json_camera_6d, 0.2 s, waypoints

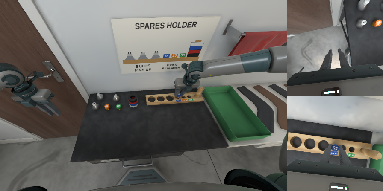R 237 -8 745, -2 42 91, 100 -6 5, 30. L -472 93 585, 1 63 77, 100 -3 1, 26. Base. Head -4 50. Camera 1422, 0 -64 -77
{"right": {"position": [0.237, -0.008, 0.745], "rotation": [-0.080, -0.905, 0.419, 0.997, -0.064, 0.054], "gripper": 0.030}, "left": {"position": [-0.472, 0.093, 0.585], "rotation": [-0.028, -0.774, 0.632, 1.000, -0.029, 0.010], "gripper": 0.026}, "base": [0.000, 0.000, 0.000], "head": [-0.069, 0.871]}

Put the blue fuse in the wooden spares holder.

{"right": {"position": [0.237, -0.006, 0.749], "rotation": [-0.080, -0.905, 0.418, 0.997, -0.064, 0.053], "gripper": 0.027}, "left": {"position": [-0.472, 0.093, 0.585], "rotation": [-0.028, -0.774, 0.632, 1.000, -0.029, 0.010], "gripper": 0.026}, "base": [0.000, 0.000, 0.000], "head": [-0.068, 0.871]}
